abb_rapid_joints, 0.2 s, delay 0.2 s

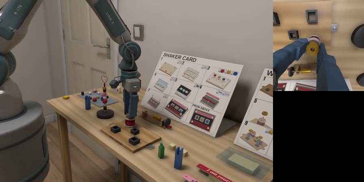R joints 10 29 118 0 33 -9, 490 -85 868, 0 0 -100, 2 100 0, 28. Torso joints 148. Base. Camera 177 -872 1245, 38 87 -32, 92 -40 2
MoveAbsJ [10.4,28.8,118.3,-0.1,33.0,-9.4], vmax, fine, tool0;
g_MoveTo 28.0;
Set_torso [148.0];
Set_base [0.0,0.0,0.0];

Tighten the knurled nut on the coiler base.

MoveAbsJ [10.6,30.0,116.3,-0.2,33.5,33.2], vmax, fine, tool0;
g_MoveTo 0.0;
Set_base [0.3,0.1,0.0];
